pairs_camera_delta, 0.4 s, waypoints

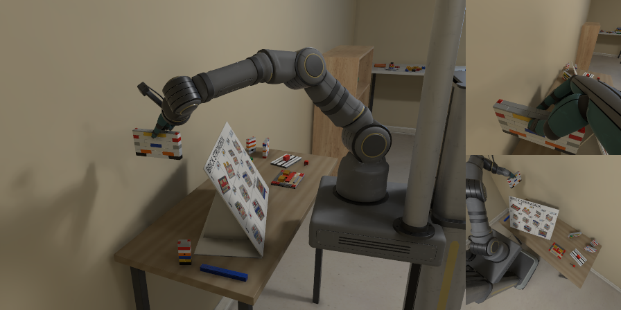R -188 -56 978, -62 59 52, 38 -35 86, 6, tips 12 25 104, 14 49 105, 6 38 52. Base. Camera 654, -3 -93 -37

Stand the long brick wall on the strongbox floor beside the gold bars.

position x=+5 y=-11 z=-2 rotation rx=+0.1 ry=+0.1 rz=+0.0 grip=-6 thumb thumb_x=+1 thumb_y=+10 thumb_z=-3 index index_x=+1 index_y=-10 index_z=-3 middle middle_x=+0 middle_y=+0 middle_z=+0 | base forward=+0 left=+0 turn_left=+0.0
